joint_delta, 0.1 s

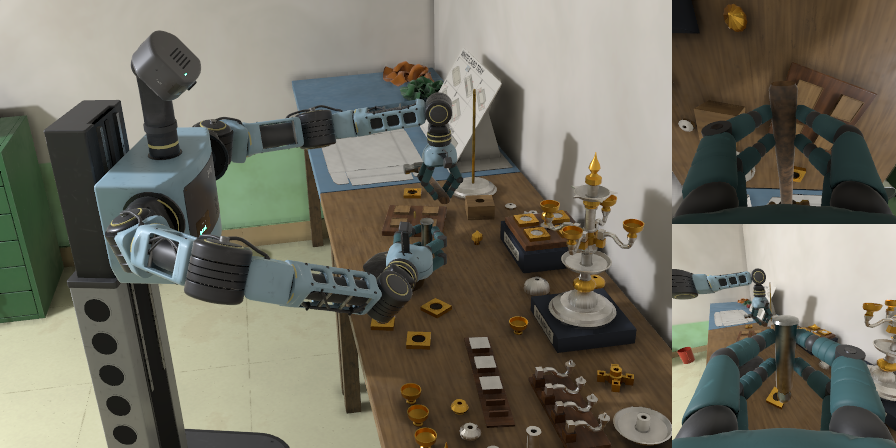R joints 108 46 -129 89 -139 -46 -38, 576 -63 234, 26 97 0, 97 -26 2, 15, tips 18 -14 131, 19 17 130, -19 16 131, -19 -14 130. L joints 79 44 -62 47 69 -98 14, 590 448 102, 1 2 -100, -96 -27 -2, 19, tips 19 17 130, 19 -18 130, -19 -16 130, -19 18 130. Torso joints 587. Base. Camera 644 -1448 967, -15 88 -45, 99 14 -6

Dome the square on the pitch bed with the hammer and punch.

R501501500502500501500485t500528484i500457469m501456466r501541469 L502499496504494497504485t500469484i500547462m500544465r500452459 B521441500
